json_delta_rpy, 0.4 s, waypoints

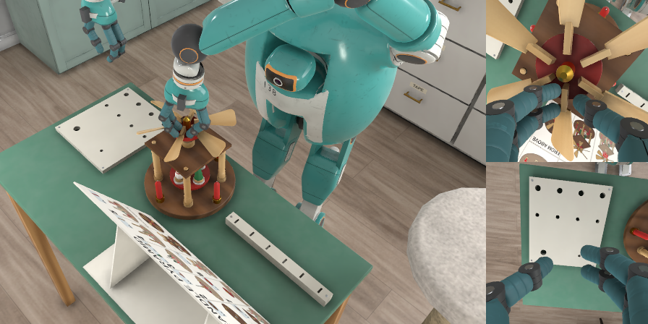R 321 -414 243, 0 0 -100, 4 100 0, 28, tips 0 -23 145, 12 22 146, -12 22 146. L 408 -115 213, 1 -12 -99, -32 94 -12, 12, tips 0 15 145, 12 -14 147, -12 -14 147. Base. Camera 1000 376 976, -58 -33 -75, -54 84 4

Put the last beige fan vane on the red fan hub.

{"right": {"position": {"x": 0.1, "y": -0.1, "z": 0.2}, "grip": 0.23, "thumb": {"thumb_x": 0.0, "thumb_y": -0.1, "thumb_z": 0.0}, "index": {"index_x": 0.0, "index_y": 0.4, "index_z": -0.1}, "middle": {"middle_x": 0.0, "middle_y": 0.4, "middle_z": 0.0}}, "left": {"position": {"x": -22.5, "y": -4.9, "z": 47.8}, "rotation": {"roll": 2.1, "pitch": 0.2, "yaw": 0.0}, "grip": 0.23, "thumb": {"thumb_x": 0.0, "thumb_y": 8.8, "thumb_z": 0.0}, "index": {"index_x": 0.0, "index_y": -8.4, "index_z": 0.0}, "middle": {"middle_x": 0.0, "middle_y": -8.4, "middle_z": 0.0}}, "base": {"forward": -0.1, "left": 0.0, "turn_left": 0.0}}
